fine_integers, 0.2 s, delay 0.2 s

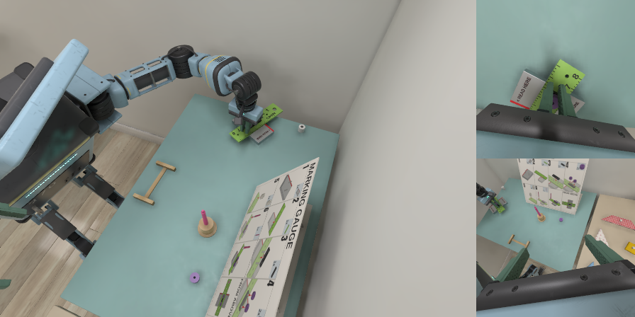R 432 -145 382, 46 45 -76, 69 -72 0, 110. L 485 525 41, 0 -1 -100, -100 -4 0, 11. Base. Camera 831 -50 862, -30 46 -84, 84 55 0
43179,-14469,38152,-25335,-10193,-9244,11000,48523,52548,4149,22662,-21716,151,1089,0,0,0

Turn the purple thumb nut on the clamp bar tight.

43268,-14414,38101,-25339,-10190,-9233,11000,48681,52666,3910,21153,-23292,72,0,4,10,0
